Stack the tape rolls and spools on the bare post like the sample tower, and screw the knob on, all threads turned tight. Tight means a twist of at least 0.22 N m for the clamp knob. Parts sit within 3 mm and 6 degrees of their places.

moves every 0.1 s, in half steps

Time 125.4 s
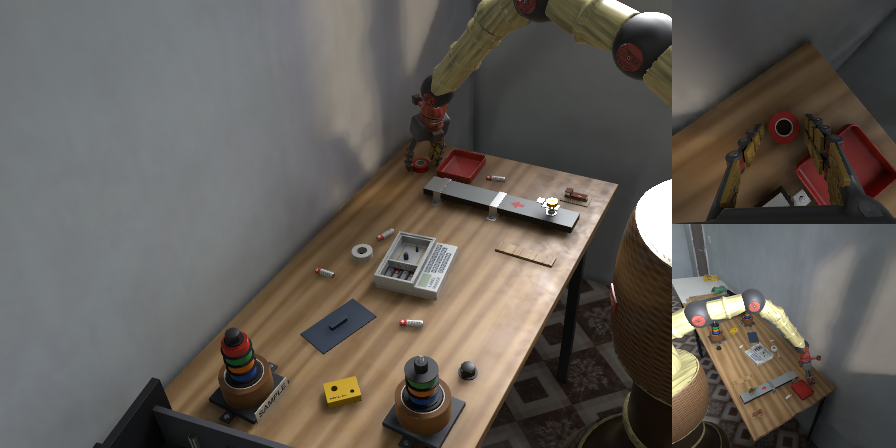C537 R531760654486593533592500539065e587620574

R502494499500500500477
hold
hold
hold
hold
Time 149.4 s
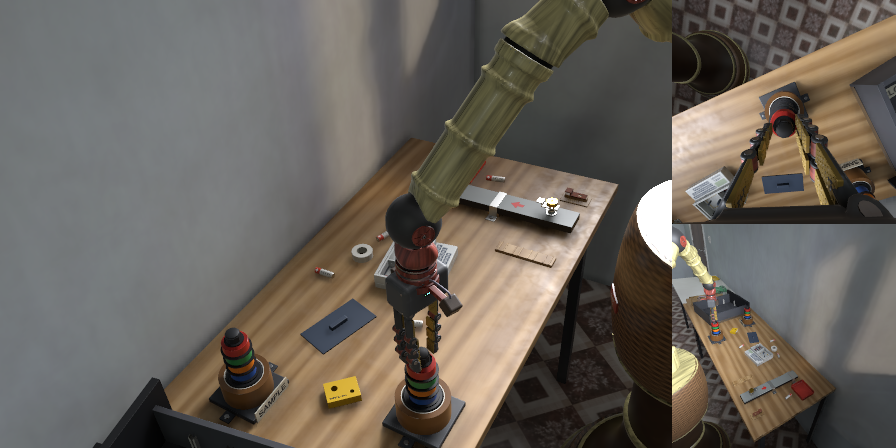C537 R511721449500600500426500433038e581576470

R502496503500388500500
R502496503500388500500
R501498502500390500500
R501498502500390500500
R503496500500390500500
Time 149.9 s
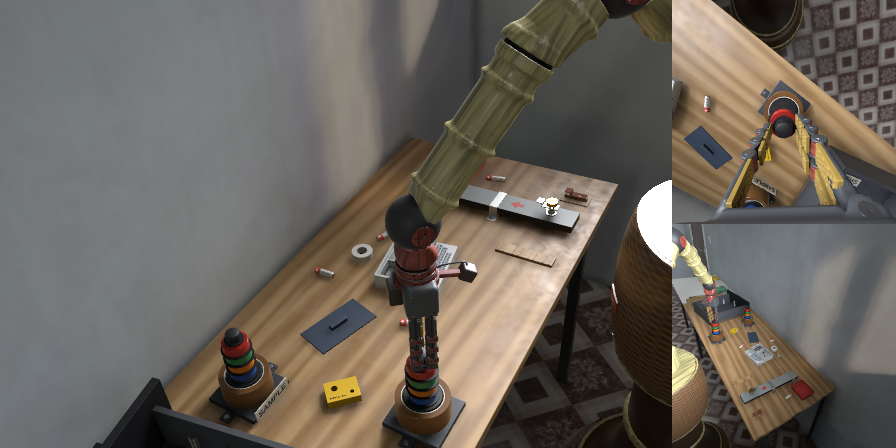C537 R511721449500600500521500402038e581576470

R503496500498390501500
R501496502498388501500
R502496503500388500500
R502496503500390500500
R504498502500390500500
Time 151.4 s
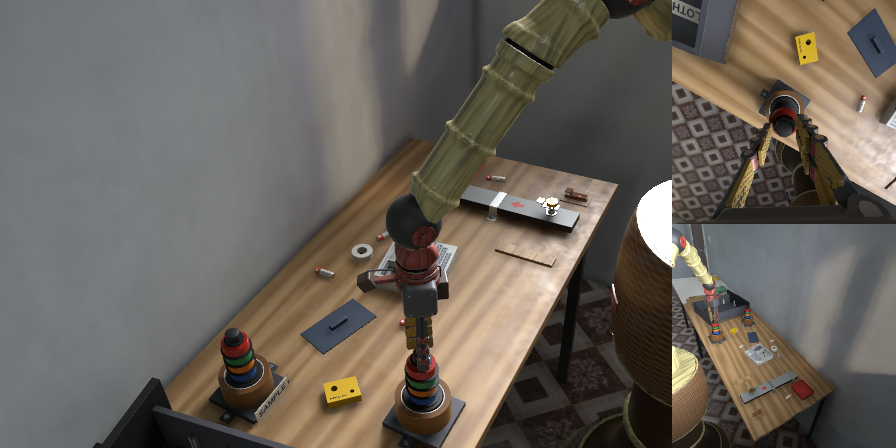C537 R511721449500600500495500600038e582576470

hold
R503496500500500500481
Re489500496
hold
hold
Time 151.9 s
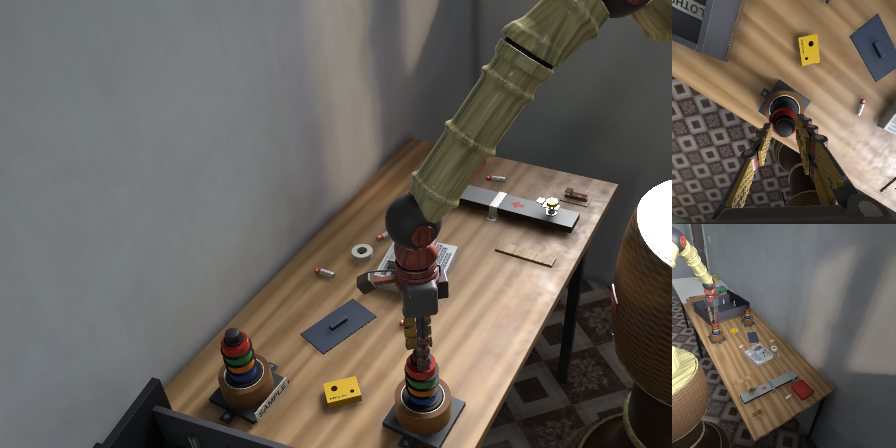C537 R511721449500600500494500600038e581576470

hold
hold
hold
hold
hold
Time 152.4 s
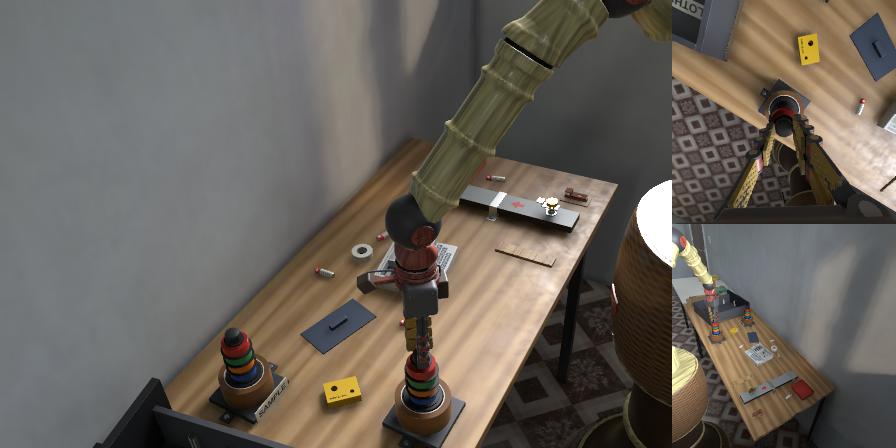C537 R511721449500600500494500600029e581576470

hold
hold
hold
R501496502500508500500
R501496502500546500500
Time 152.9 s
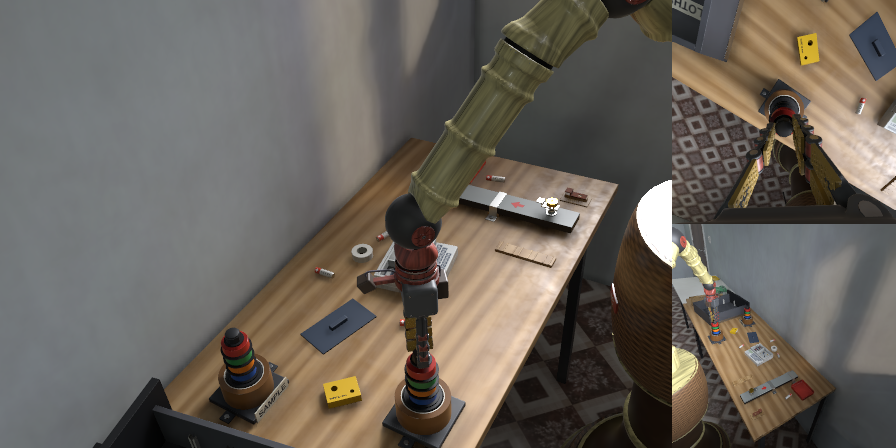C537 R511721449500600500496500600028e581576470

R501496502500588500500
R501496502500606500500
R501496502501610502500
R501496502500612500500
R502496503500612500500
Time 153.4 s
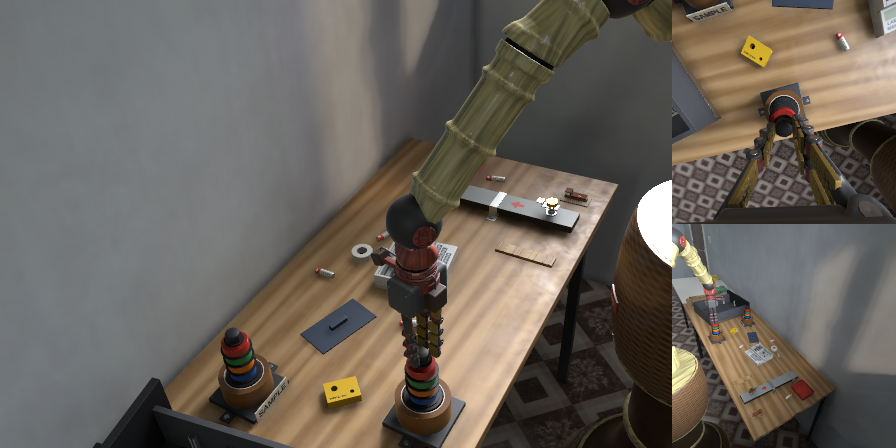C537 R511721449500600500578500562028e581576470

R504496502502610499500
R504496502502610499500
R504496502500612500500
R504496502500612500500
R504496502502610499500
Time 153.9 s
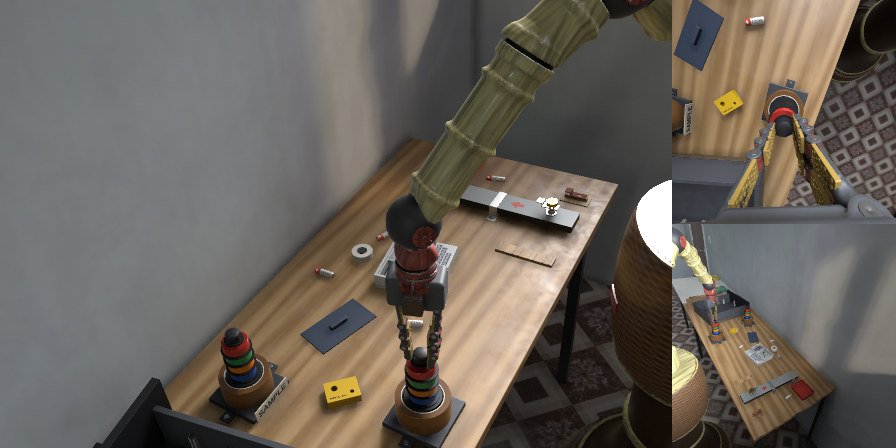C537 R510721449500600500593500464028e582576470

R505496504499610498500
R507496502499612498500
R507496502500612500500
R506496501500610497500
R506496501500610497500
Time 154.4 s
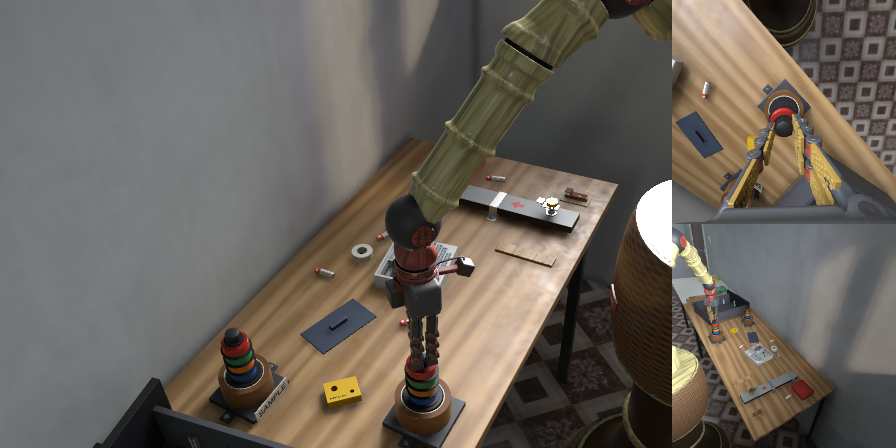C537 R510721449500600500516500401028e582576470

R506496501500612500500
R506496501500612500500
R506496501500612500500
R504496499499612498500
R504496499499610498500
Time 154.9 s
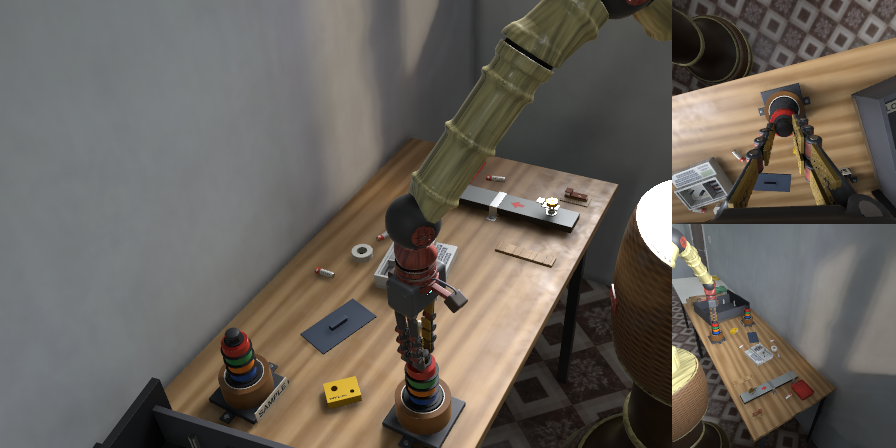C537 R511721449500600500423500437028e582577470

R504496499500610500500
R504496499500610500500
R504496499499612498500
R503496498499612498500
R503496498500612500500
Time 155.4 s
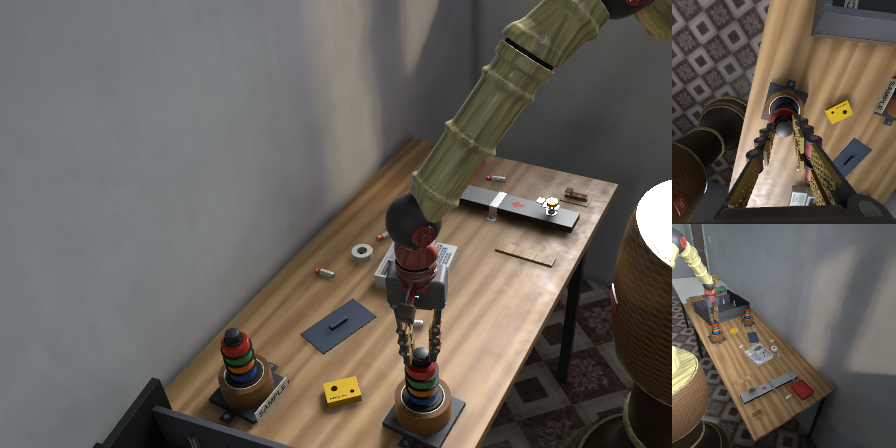C537 R511721449500600500406500534028e582577470

R502496499500610500500
R502496499499602498500
R502496499500566500500
hold
hold
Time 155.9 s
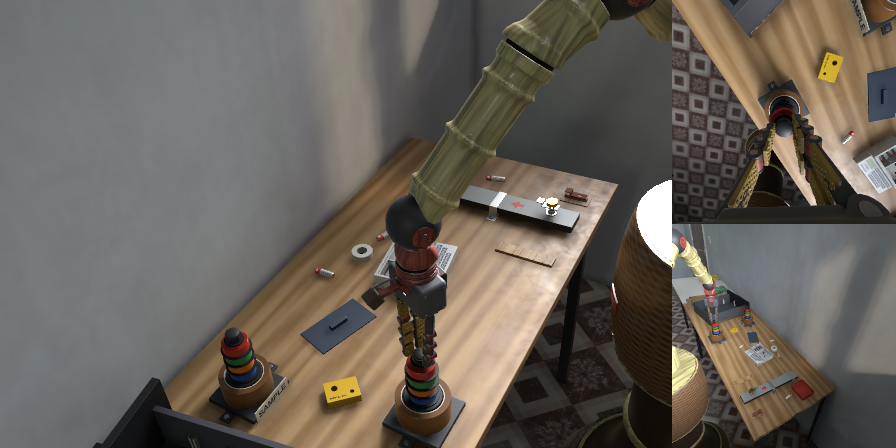C537 R511721449500600500451500587028e582577470

hold
R503496500498500501510
Re482500496
hold
Re482502496
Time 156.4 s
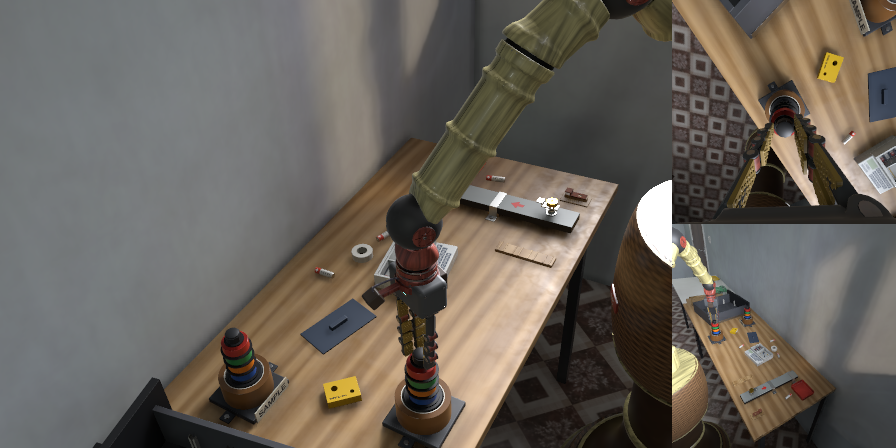C537 R511721449500600500451500587037e582576470

hold
hold
R502498503500474500500
R504498502500430500500
R503498500500400500500
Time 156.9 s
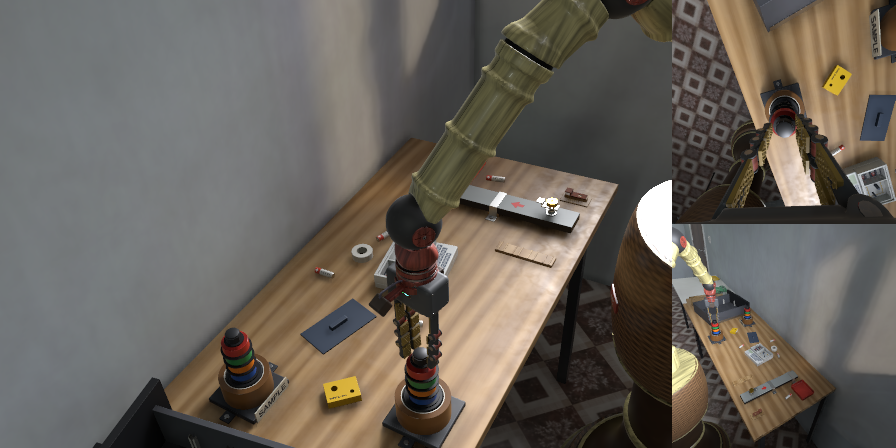C537 R511721449500600500432500573038e581576470

R503496500500390500500
R501496502500390500500
R502496503498390501500
R502496503497390500500
R502496503500388500500
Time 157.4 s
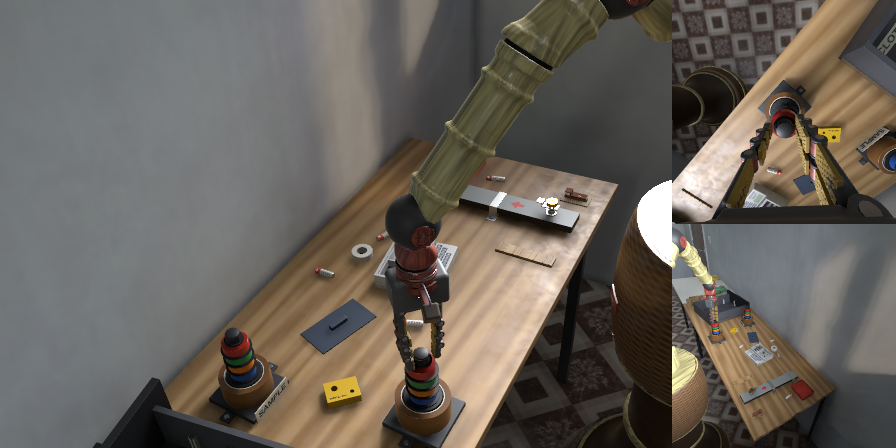C537 R511721449501600499405500469038e581576470

R501496502500388500500
R502496499500390500500
R503496500500390500500
R502496503498388501500
R502496503498388501500
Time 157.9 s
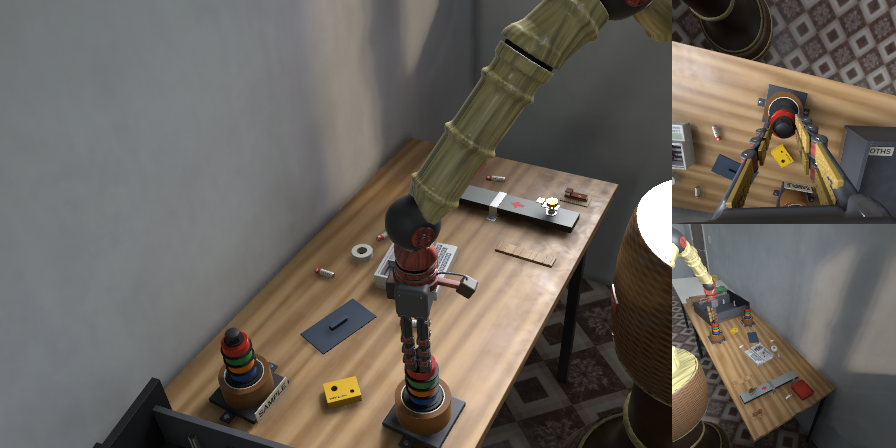C537 R511721449500600500480500402038e581577470

R502496503500390500500
R503496500500390500500
R503496500500390500500
R501496502500390500500
R501496502498388501500
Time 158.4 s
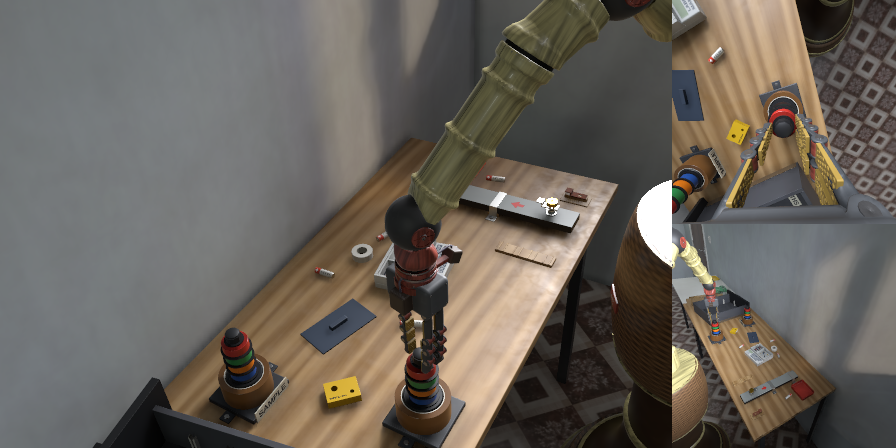C537 R511721449500600500574500433038e582577470

R501498502498388501500
R504496502500390500500
R504496502500390500500
R503496500498390501500
R501496502498390501500
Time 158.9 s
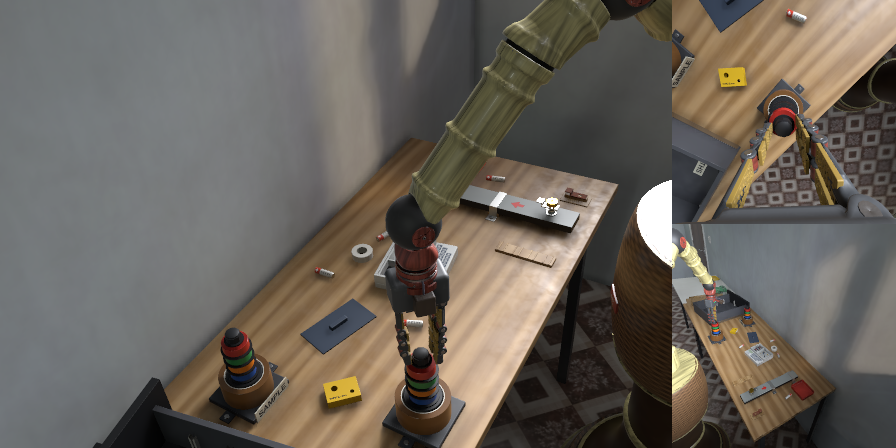C537 R511721449500600500596500529038e582577470

R502496503500388500500
R504498502500388500500
R503498500500390500500
R501496502498390501500
R501496502498388501500
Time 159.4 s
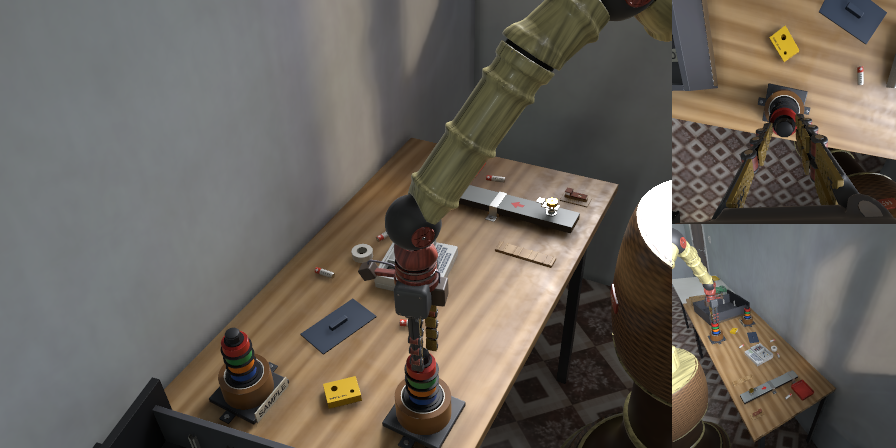C537 R511721449500600500523500597038e582577470

R504496502500414500500
R504496502500458500500
hold
R501496502
R501496502500502500481
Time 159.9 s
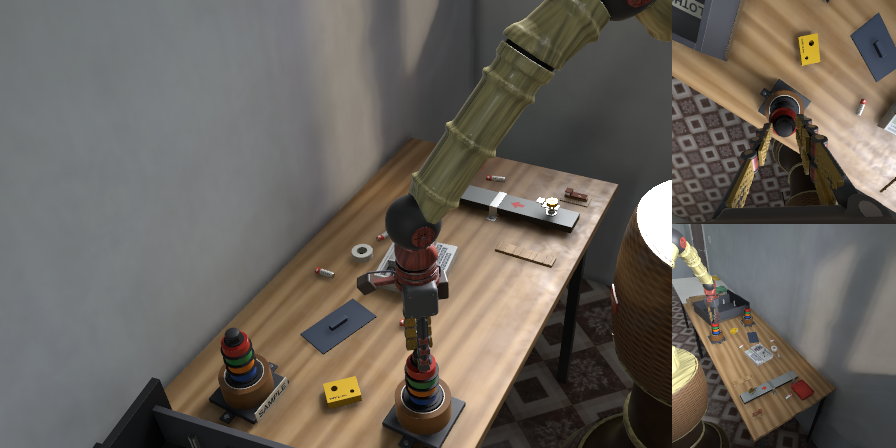C537 R511721449500600500494500600038e582577470

hold
hold
Re486496495
hold
hold
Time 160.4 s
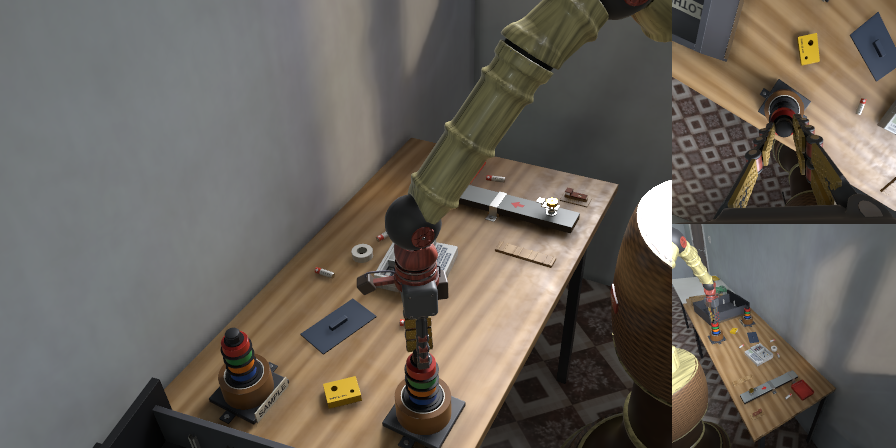C537 R511721449500600500494500600029e581577470

hold
hold
hold
hold
R503496500498524501500
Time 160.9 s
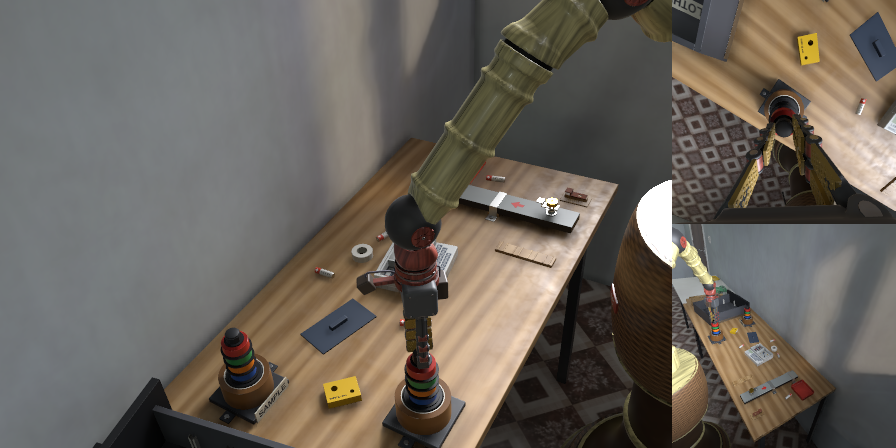C537 R511721449500600500496500600028e581577470

R503496500500568500500
R503496500500600500500
R503496500500610500500
R503496500500612500500
R504496502500612500500
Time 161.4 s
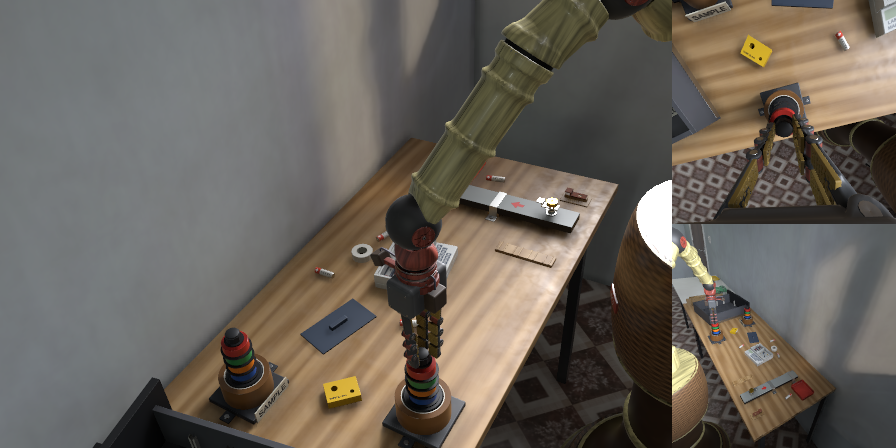C537 R511721449500600500578500562028e581577470

R504496502500610500500
R504496502502610499500
R504496502502612499500
R504496502500612500500
R504496502500610500500
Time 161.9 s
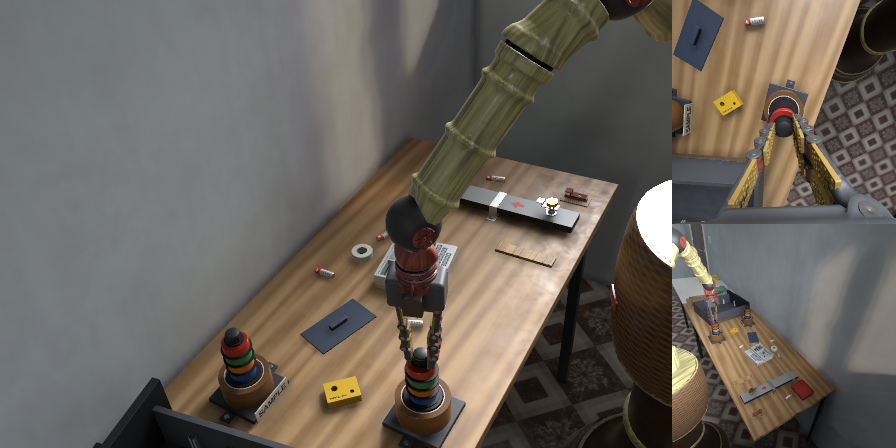C537 R511721449500600500597500474028e582577470

R504496502500610500500
R504496502500612500500
R504496502500612500500
R506496501500612500500
R506496501500612500500
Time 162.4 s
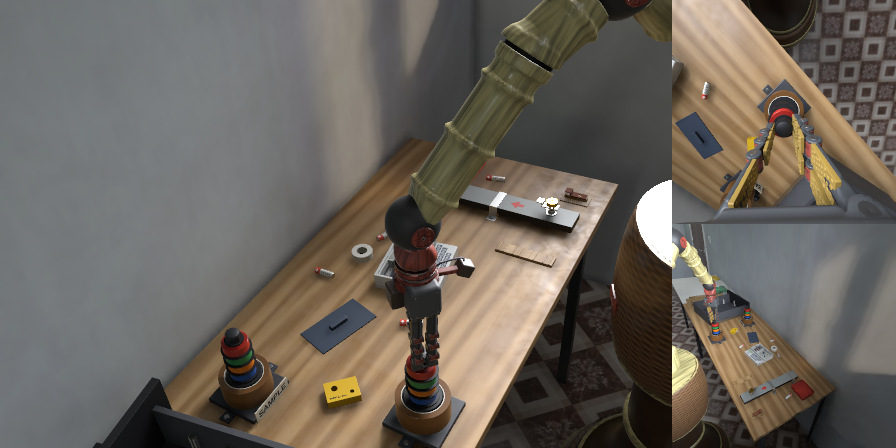C537 R510722449500600500516500401028e582577470

R506496501500610500500
R506496501499610498500
R506496501499612498500
R506496501500612500500
R504496499500612500500
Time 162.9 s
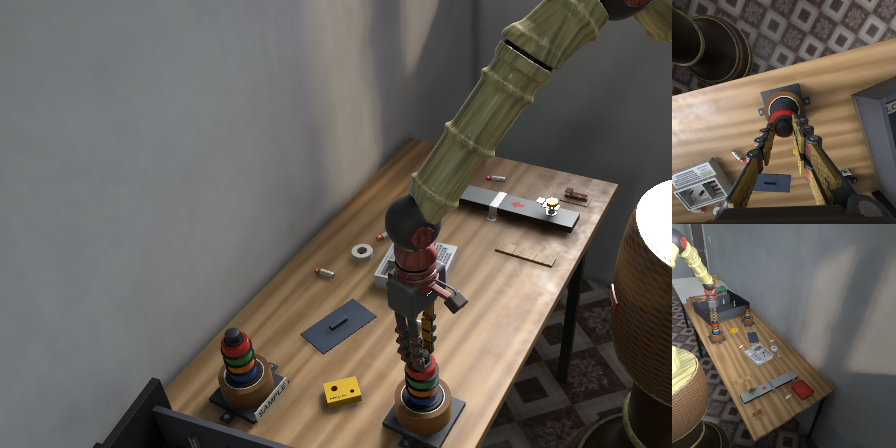C537 R511722449500600500423500436028e582577470

R504496499499610498500
R504496499499610498500
R504496499500612500500
R504496499500612500500
R504496499499612498500
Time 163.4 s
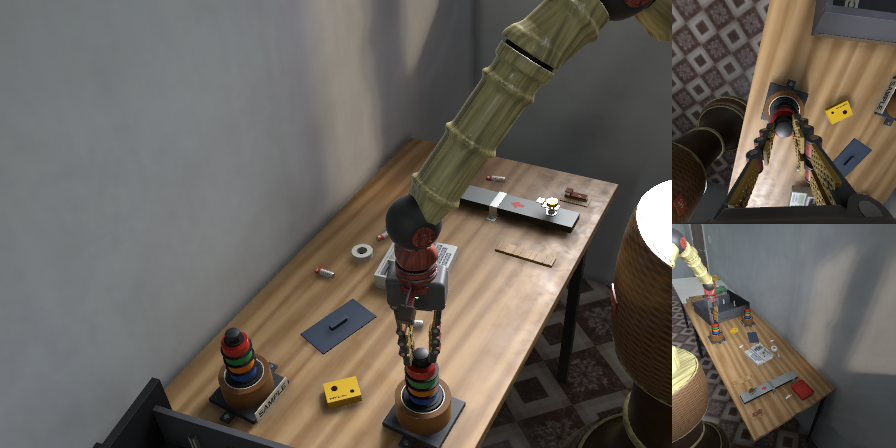C537 R511722449500600500403500524028e582577470

R504496499499610498500
R503496500500610500500
R503496500500586500500
R503496500500542500500
R503496500500512500500
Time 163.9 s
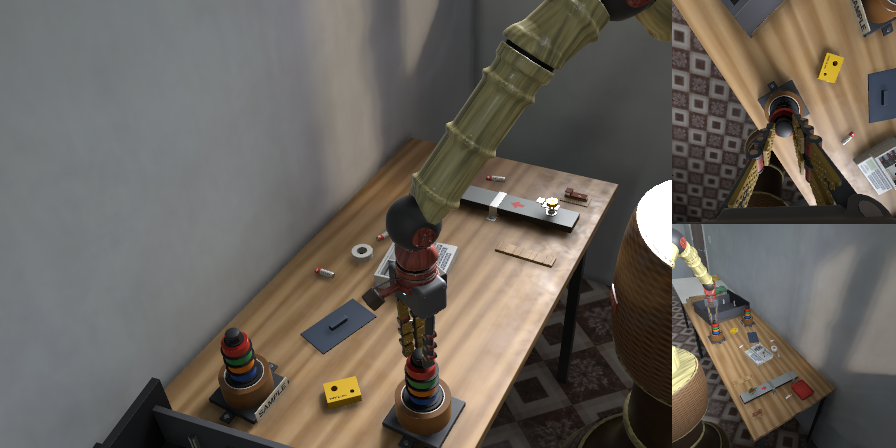C537 R511722449500600500451500587028e582577470

hold
hold
R503496500500500500510
hold
hold
hold
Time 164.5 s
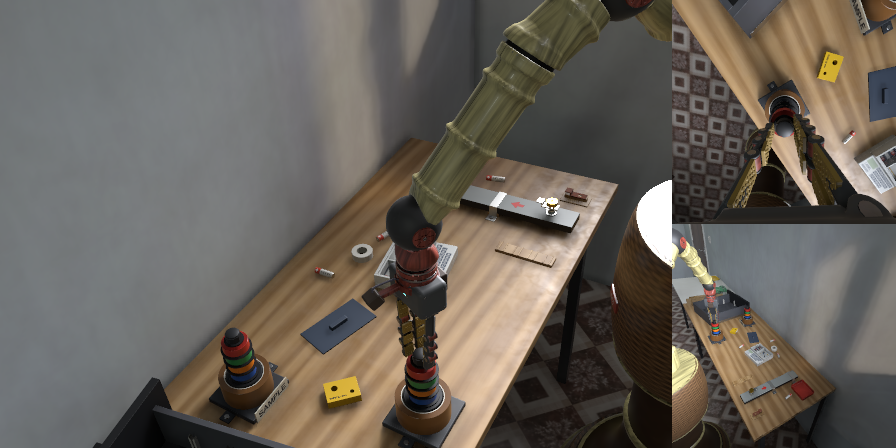C537 R511722449500600500451500587035e582577470

hold
hold
R501496502498474501500
R501496502498430501500
R502496503500400500500
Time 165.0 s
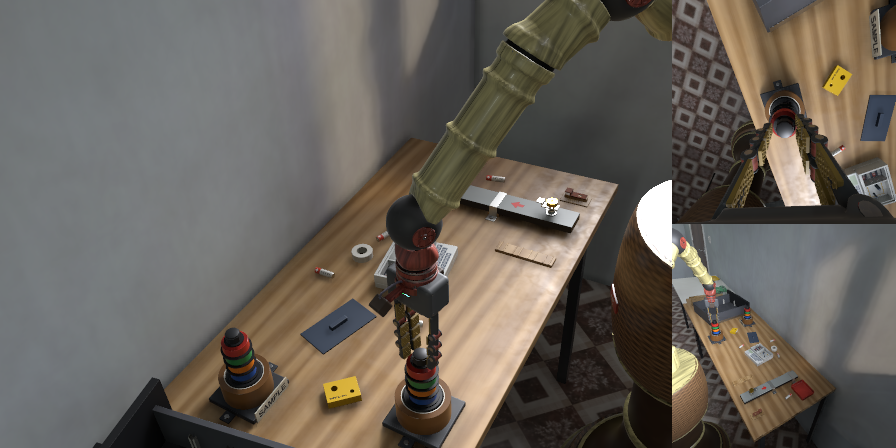C537 R511722449500600500425500566038e582577470

R504496502500390500500
R503498500500388500500
R501496502500390500500
R501496502500390500500
R504496502500388500500
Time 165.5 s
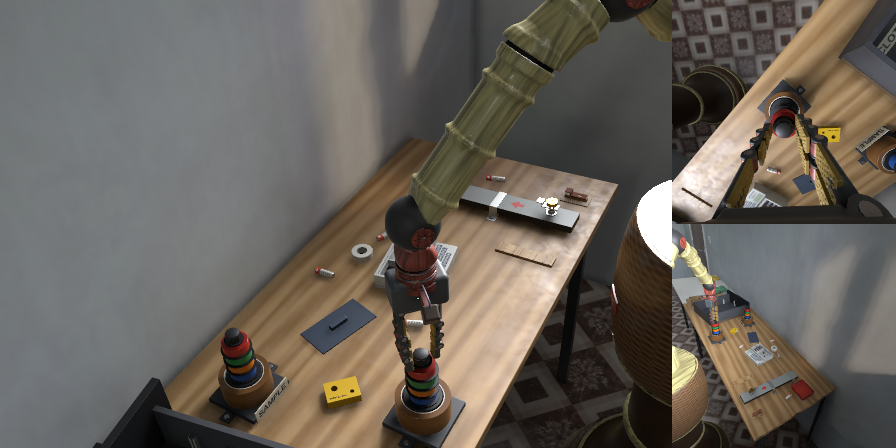C537 R511722449500600500405500469038e582577470

R504496502499388498500
R504496502497390500500
R501498502498390501500
R502498503500390500500
R501496502500390500500
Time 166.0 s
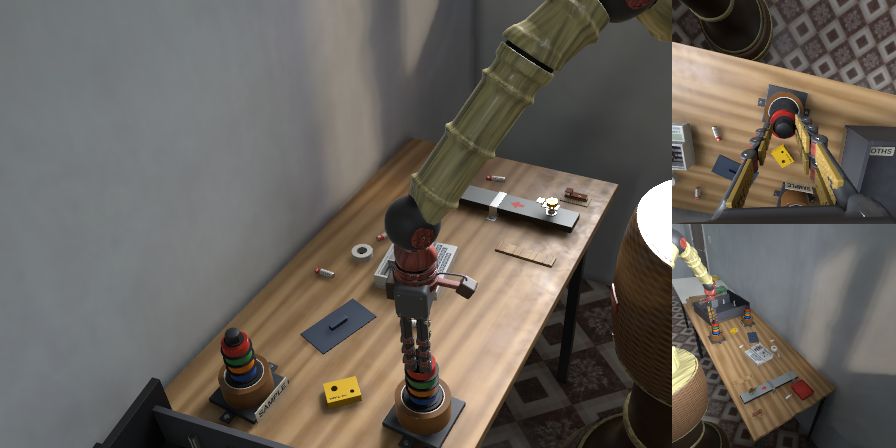C537 R511722449501600500479500402038e582578470

R503496500498388501500
R504496502498388501500
R502496503500390500500
R501496502500390500500
R503496500500390500500
